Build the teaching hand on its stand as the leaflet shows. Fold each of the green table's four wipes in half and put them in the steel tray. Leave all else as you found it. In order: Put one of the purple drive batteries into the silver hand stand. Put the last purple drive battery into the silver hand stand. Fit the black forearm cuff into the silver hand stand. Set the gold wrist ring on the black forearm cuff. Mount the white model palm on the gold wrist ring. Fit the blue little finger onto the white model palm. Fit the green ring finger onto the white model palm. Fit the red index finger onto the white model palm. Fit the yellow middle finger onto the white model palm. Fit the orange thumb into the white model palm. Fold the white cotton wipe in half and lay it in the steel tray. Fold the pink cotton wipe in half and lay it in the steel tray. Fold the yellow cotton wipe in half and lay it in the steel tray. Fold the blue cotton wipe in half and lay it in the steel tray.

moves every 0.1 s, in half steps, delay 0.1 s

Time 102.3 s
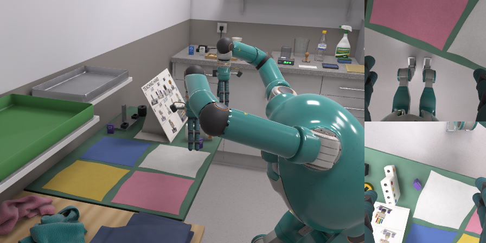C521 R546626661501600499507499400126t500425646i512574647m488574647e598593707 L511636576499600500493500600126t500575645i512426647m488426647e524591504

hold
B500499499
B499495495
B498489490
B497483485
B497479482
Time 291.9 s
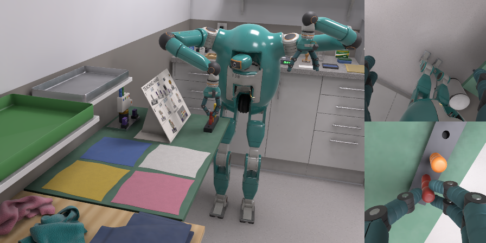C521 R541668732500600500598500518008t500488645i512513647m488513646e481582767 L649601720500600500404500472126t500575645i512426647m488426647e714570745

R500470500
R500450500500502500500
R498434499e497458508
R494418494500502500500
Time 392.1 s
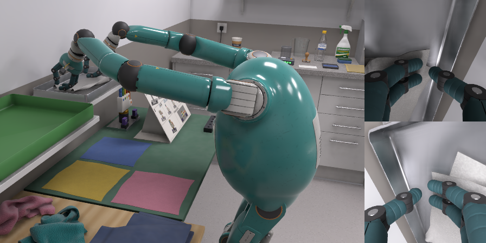C521 R400601659439579500574558466008t500487645i512511647m488512647e506570678 L384599612448579532419442511008t500513646i512488647m488489646e463572539

R496502495 L512504489
R497502493 L512504489i500494501
R497502493 L512504489
R496502495 L515504488
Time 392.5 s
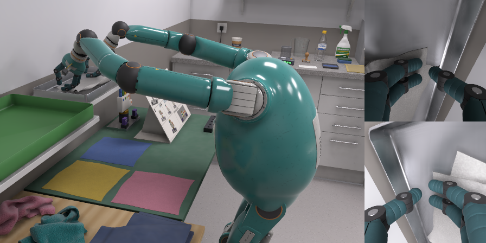C521 R400601658439579500574557466008t500487645i512513647m488512647e506570677 L387599610447579532419442511008t500513646i512488647m488489646e462572534

R496502495 L515502488
R496502495 L512502489
R496502495 L512504489
R496502495i500504501 L513504487i500496502
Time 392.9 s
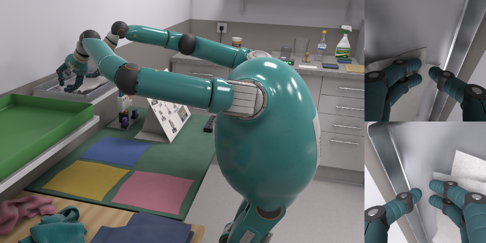C521 R399601657439579500574557466009t500487645i512513647m488512647e506570676 L390599608447579532419442511009t500513646i512487647m488489646e462572530

R496502495 L515504488
Ri500503501 L512504489i500496501
R497502498 L509504489i500496501
R497502498i500502501 L507504493
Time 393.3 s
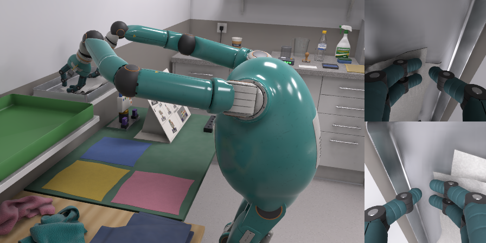C521 R399601656439579500574557466009t500487645i512514647m488512647e505570676 L393599606447579532419442511008t500513646i512487647m488489646e462572526

Li500496501
hold
Ri500501501
hold
Ri500501500
Ri500501500
L498502499
Ri500501500 L498498499501500498500i500496502
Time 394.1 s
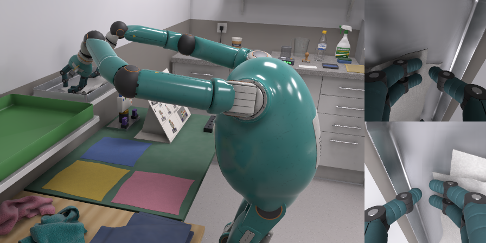C521 R399601656439579500574557466009t500487645i512513647m488512647e505570675 L393599606448579532419442511008t500513646i512488646m488489646e462572525

Ri500500499 L498494499
Ri500499500 L497490501499500497500i500497501
L494488506499500497500i500499500
L487490513499502494500i500502499
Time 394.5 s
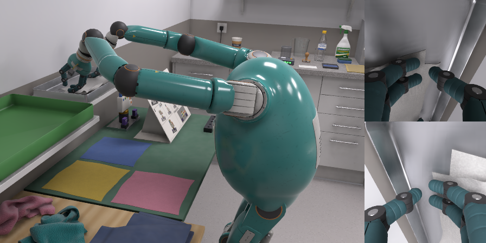C521 R399601656439579500574557466008t500487645i512512647m488512647e505570675 L393597606449580532418444511010t500513646i512485648m488489646e462571527

L481494518499502494500i500503499
L475496527499502494500
L471498529499500494500
L474500528498500496500
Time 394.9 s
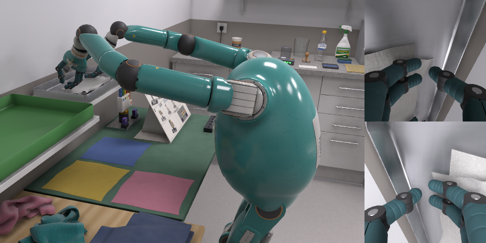C521 R398601656439579500574558466008t500487645i512512647m488512647e505570675 L388596611454583532416448512009t500513646i512487647m488489646e463569539

L479504522
L485506516499500497500
L488508511
L492508509
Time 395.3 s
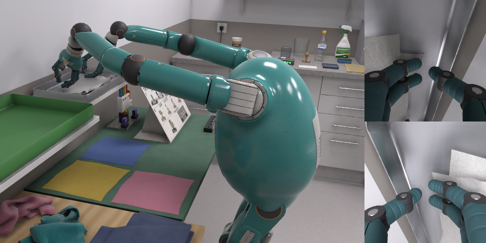C521 R398601656439579500574558466008t500487645i512512647m488512647e505570675 L384597615456584532414450513009t500513646i512487647m488489646e465568549

L494508506
hold
hold
L500500500
hold
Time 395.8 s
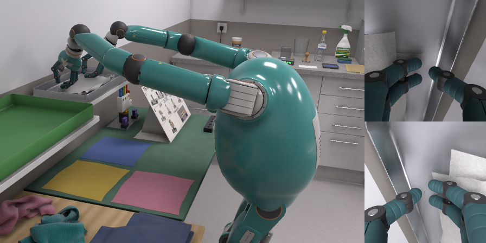C521 R398601656439579500574558466008t500487645i512512647m488512647e505570675 L384598615455584532415450513009t500513646i512487647m488489646e465569551

hold
R500502500 L500502500
L500504500
R500504500 L500504500
L500504500
R500504500 L500504500
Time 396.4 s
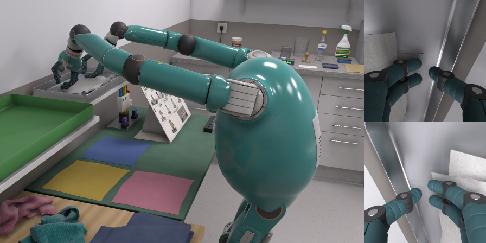C521 R399601656439579500574558466008t500487645i512511647m488512647e505570676 L384599616455584532415450513009t500513646i512487647m488489646e465569550

R500506500i500501500 L500504500
L500504500
R499502502
Ri500503501 L497504501
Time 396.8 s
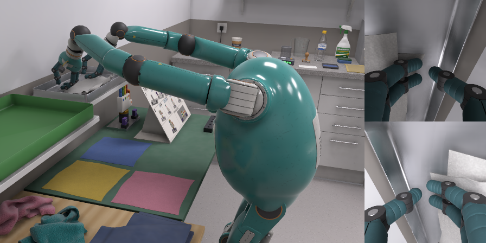C521 R399601656439579500574558466007t500487645i512510646m488512647e505570676 L384599615455584532415450513008t500513646i512488647m488489646e465570550

Ri500504501 L497504501
R499504502 L500504500
R501504503i500504501 L499504497
R501502506i500505501
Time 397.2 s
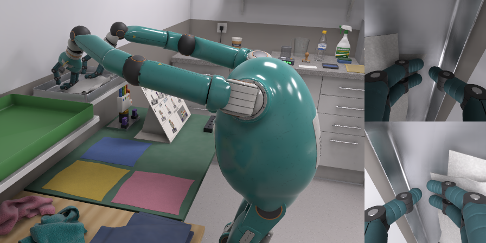C521 R399601656439579500574558466007t500487645i512510646m488512647e505570676 L384600615455584532415450513007t500513646i512490646m488489646e465570550

R502502508i500505502 L498502496i500497501
R503504509i500505502 L498504496i500496501
R503504509i500505502 L498504496
R503502509i500506502 L498502496i500495502
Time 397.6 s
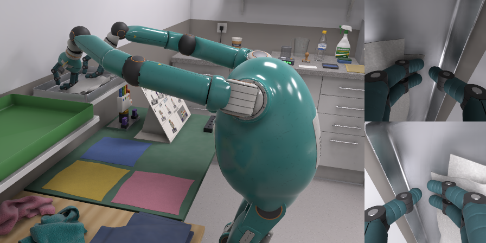C521 R399601657439579500574558466007t500487645i512510646m488512647e506570677 L384600615455584532415450513007t500513646i512490645m488489646e465570549

R503502509 L496502495
R503502509 L496504495i500494502
R503504509i500506502 L496504495
R503502509 L497504493i500494502
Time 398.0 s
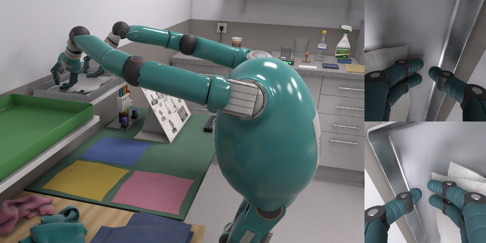C521 R400601659439579500574558466008t500487645i512511646m488512647e507570679 L383600614455584532415449513007t500513646i512489646m488489646e465570549

R503502509
Ri500506502 L496504495
R501502506
Ri500507502 Li500494503
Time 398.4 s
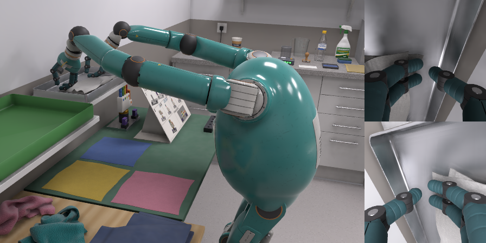C521 R401601660439579500574558466008t500487645i512512646m488512647e507570680 L383600613455584532415450513008t500513646i512489646m488489646e464570548

hold
Ri500506502 Li500493503
hold
Li500493502
hold
Ri500506503
R499502502 L497502498
R499498502 L499500497
R499492502 L501494498
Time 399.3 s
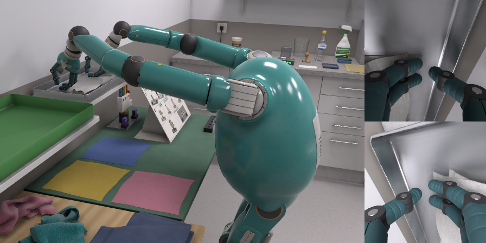C521 R401601660439579500574557466008t500487645i512512647m488512647e507570680 L383599613455584532415450513008t500513646i512488647m488489646e464570548

R502486501t500496500i500509501m500504500 L501488498t500504499i500490501m500495500
R507476497501500498500t500491500i500514500m500509500 L506476499497500501500t500509499i500485500m500490500
R514466493505500496500i500507498 L515464495493502503500t500508500i500492499
R525456483507500493500i500501498 L531456489491502503500i500499499
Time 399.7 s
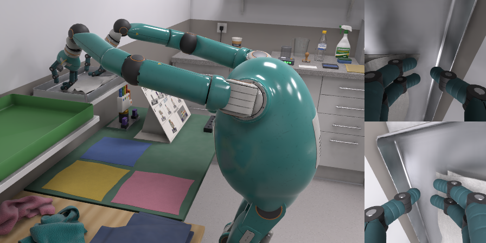C521 R402597660440580501575557466022t500481645i512523648m488517647e508567679 L384595613455584530415450514023t500519645i512476648m488483646e465567548

R536452478508500491500i500497499 L544456484489500502500i500504499
R543454475509500489500 L553456482487500501500
R545460475510498488500 L555458481487500498500
R550464471509498487500 L559464479486500496500
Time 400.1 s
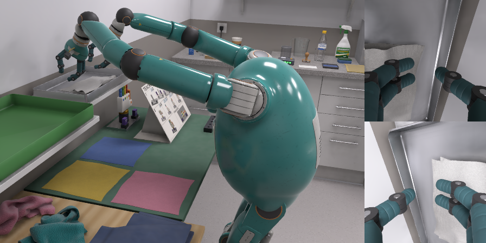C521 R410587655445583506579554470026t500478645i512522647m488521647e509559678 L394586609454586523416449519027t500522645i512478647m488479646e465561540

R553468470507500486500 L559468479486502496500
R552474472507500486500 L558474478487502494500
R546480473504500486500 L552480479490500493500
R536486478503500488500 L539488485492500495500
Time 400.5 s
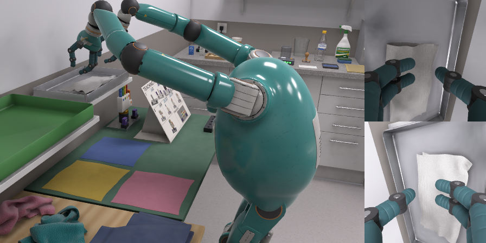C521 R422580649454588511584547474026t500478645i512521647m488521647e511553677 L407579604456589515414454524026t500522646i512479647m488479646e466556535

R527492484503500492500 L528492490495500497500
L515496495497500498500
R504500498501500498500
R500500500
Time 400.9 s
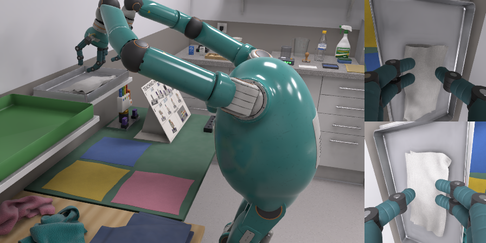C521 R427579646458590512586544475026t500478645i512521647m488521647e511552676 L412577602458590512414456525026t500522646i512479647m488479646e467554533

L500502500
hold
hold
hold
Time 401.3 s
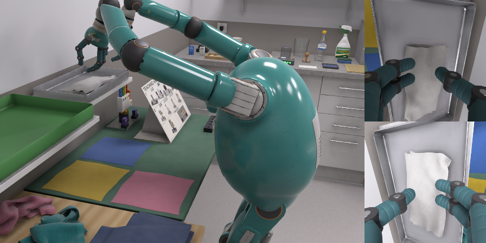C521 R427578646458590512586544475026t500478645i512521647m488521647e511552676 L412577602458590512413457525026t500522646i512479647m488479646e467554533

hold
R498504499
hold
hold
hold
